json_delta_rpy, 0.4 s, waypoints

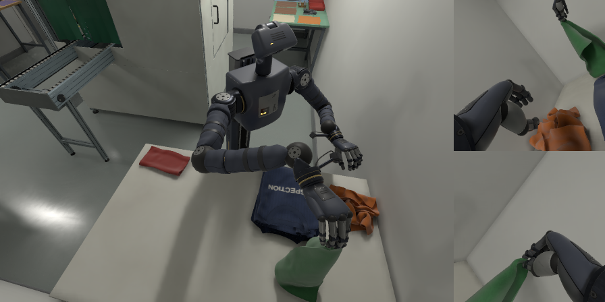R 736 -319 1241, 62 -17 -77, 74 -20 64, 0, tips 15 38 125, 22 52 126, 2 51 125, -12 47 121, -28 49 109. L 537 132 981, 72 -26 -64, -60 22 -76, 36, tips 15 -21 124, 21 -72 125, 4 -72 125, -12 -72 121, -28 -75 109. Base. Camera 747 -634 1767, -56 35 -75, 54 84 -1

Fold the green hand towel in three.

{"right": {"position": {"x": -0.9, "y": -0.1, "z": 12.5}, "rotation": {"roll": 0.1, "pitch": 0.5, "yaw": 0.0}, "thumb": {"thumb_x": 4.8, "thumb_y": 37.0, "thumb_z": -19.4}, "index": {"index_x": -4.0, "index_y": -22.3, "index_z": -10.4}, "middle": {"middle_x": 3.2, "middle_y": -9.8, "middle_z": -5.6}, "ring": {"ring_x": 0.0, "ring_y": -0.1, "ring_z": 0.0}}, "left": {"position": {"x": -0.1, "y": -0.1, "z": 12.4}, "thumb": {"thumb_x": -0.1, "thumb_y": 0.3, "thumb_z": 0.2}, "index": {"index_x": 0.1, "index_y": -0.3, "index_z": 0.0}, "middle": {"middle_x": 0.0, "middle_y": -0.4, "middle_z": 0.0}, "little": {"little_x": 0.5, "little_y": 0.0, "little_z": 0.2}}}
